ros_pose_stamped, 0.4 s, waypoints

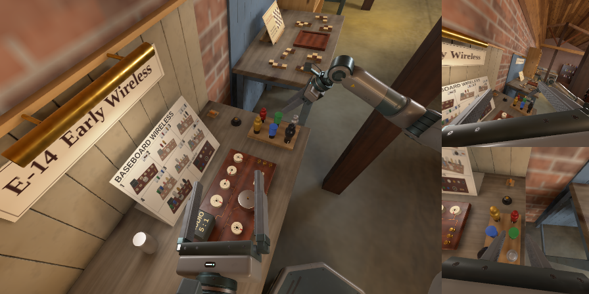R 633 -523 152, 53 8 -84, 15 -99 0, 53. L 533 33 416, 54 -84 -7, -76 -52 40, 128. Base. Camera 405 170 800, 41 -43 -81, -78 -62 -7
right_pose: {position: {x: 0.6333, y: -0.5226, z: 0.1522}, orientation: {x: -0.957, y: -0.074, z: -0.279, w: 0.022}}
right_gripper: {position: 0.0534}
left_pose: {position: {x: 0.5334, y: 0.0333, z: 0.4163}, orientation: {x: 0.701, y: -0.212, z: 0.517, w: 0.444}}
left_gripper: {position: 0.1280}
base: {forward: 0.0000, left: 0.0000, turn_left: 0.000}

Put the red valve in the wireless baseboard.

right_pose: {position: {x: 0.7223, y: -0.4992, z: 0.0879}, orientation: {x: -0.953, y: -0.109, z: -0.282, w: 0.032}}
left_pose: {position: {x: 0.5334, y: 0.0336, z: 0.4162}, orientation: {x: 0.700, y: -0.212, z: 0.517, w: 0.444}}
